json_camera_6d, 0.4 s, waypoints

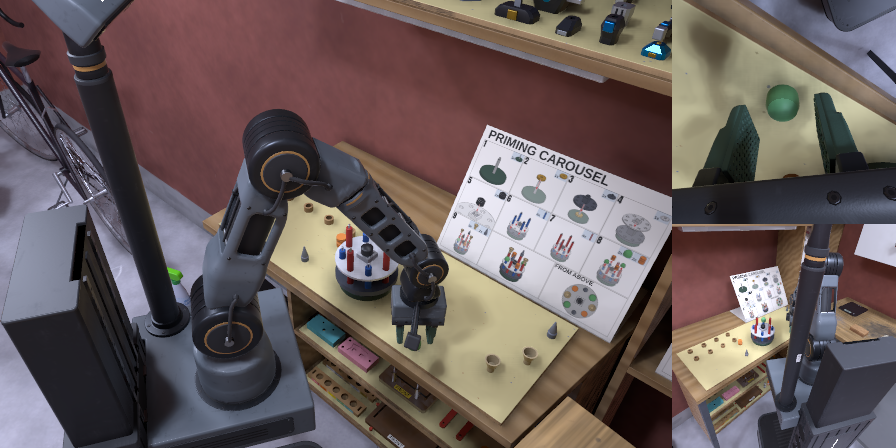R 151 208 1111, 1 77 64, -100 -1 3, 46. Base. Camera 922, -2 -77 -64
{"arm": {"position": [0.151, 0.208, 1.111], "rotation": [-0.028, 0.639, -0.768, -1.000, -0.011, 0.027], "gripper": 0.046}, "base": [0.000, 0.000, 0.000]}

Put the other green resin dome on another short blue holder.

{"arm": {"position": [0.152, 0.226, 1.125], "rotation": [-0.029, 0.640, -0.768, -1.000, -0.011, 0.028], "gripper": 0.046}, "base": [0.000, 0.000, 0.000]}
